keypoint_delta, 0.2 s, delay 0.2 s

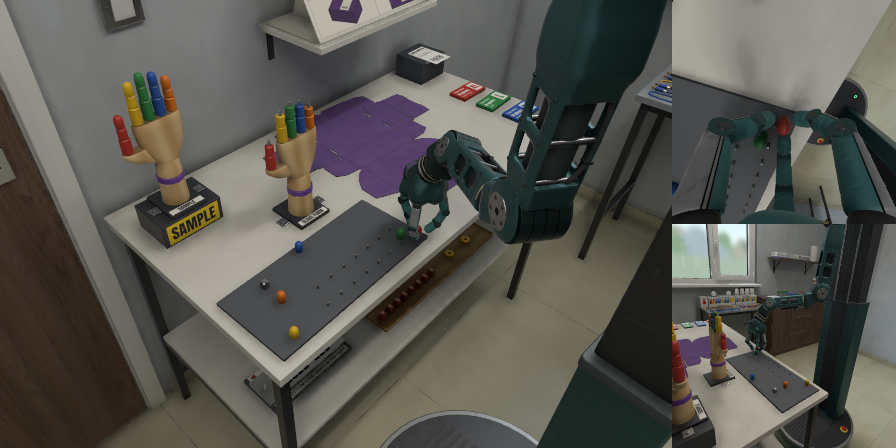R 173 760 853, 0 100 0, 59 0 -81, 25, tips 0 -21 152, 18 11 153, -18 10 152. Base. Camera 790, 0 66 75, 100 1 0

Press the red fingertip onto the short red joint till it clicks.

R500500500505500492493500508t500504501i495497500m504498501 B500500500
